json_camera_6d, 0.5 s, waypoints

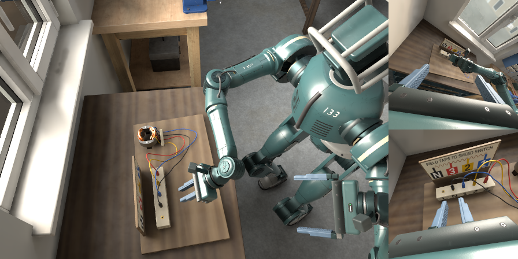R -35 212 972, -69 48 55, -16 -83 53, 26. L 254 176 703, -82 9 56, -3 -99 12, 110. Base. Camera 1062, -5 -53 -85
{"right": {"position": [-0.035, 0.212, 0.972], "rotation": [-0.711, -0.273, -0.648, -0.160, -0.835, 0.527], "gripper": 0.026}, "left": {"position": [0.254, 0.176, 0.703], "rotation": [-0.566, -0.083, -0.820, -0.025, -0.993, 0.117], "gripper": 0.110}, "base": [0.000, 0.000, 0.000]}

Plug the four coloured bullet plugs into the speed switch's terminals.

{"right": {"position": [0.013, 0.179, 0.936], "rotation": [-0.606, -0.335, -0.721, -0.162, -0.836, 0.524], "gripper": 0.060}, "left": {"position": [0.254, 0.177, 0.704], "rotation": [-0.567, -0.082, -0.820, -0.026, -0.993, 0.117], "gripper": 0.110}, "base": [0.000, 0.000, 0.000]}
